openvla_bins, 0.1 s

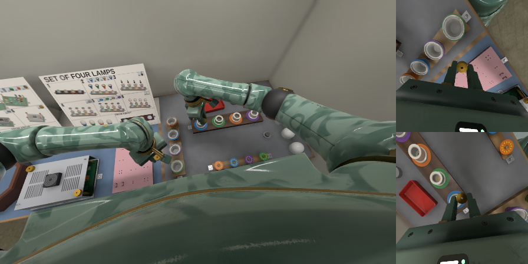R 24 -58 608, 29 50 82, -25 86 -44, 24. L -166 100 533, 0 45 89, -71 62 -32, 24. Base. Camera 630, 0 -45 -89

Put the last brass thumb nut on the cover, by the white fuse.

128 128 128 128 128 128 30 128 128 128 128 128 128 29 128 133 128
